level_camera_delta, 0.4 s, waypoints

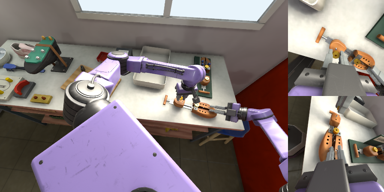R 397 644 272, -71 55 44, 10 -54 83, 13. L 214 613 327, 0 100 0, 100 0 7, 23. Base. Head 48 61. Camera 702, 0 88 48, 100 0 0

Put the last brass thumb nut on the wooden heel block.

R499509500499500499501 L502512502500499500477 B500500500 E500500
